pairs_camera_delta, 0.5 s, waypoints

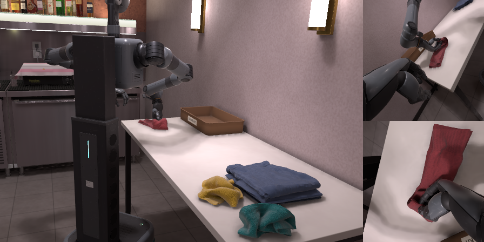R -146 -4 2043, 26 47 -84, -11 88 46, 2, tips 17 38 122, 24 56 123, 6 56 124, -13 51 121. L -412 -115 2229, 16 96 23, -98 13 16, 28, tips 17 -25 124, 26 -69 125, 6 -69 124, -15 -69 121. Base. Camera 1367, 4 -97 -25

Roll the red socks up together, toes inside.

R: position x=-7 y=+0 z=+25 rotation rx=+3.5 ry=-2.3 rz=+0.2 grip=-2 thumb thumb_x=+2 thumb_y=+11 thumb_z=-4 index index_x=-1 index_y=-6 index_z=-2 middle middle_x=+0 middle_y=-5 middle_z=-2 ring ring_x=+0 ring_y=+0 ring_z=+0 | L: position x=+0 y=+0 z=+0 grip=+1 thumb thumb_x=+0 thumb_y=+0 thumb_z=+0 index index_x=+0 index_y=+0 index_z=+0 middle middle_x=+0 middle_y=+0 middle_z=+0 ring ring_x=+0 ring_y=+0 ring_z=+0 | base forward=+0 left=+0 turn_left=+0.0
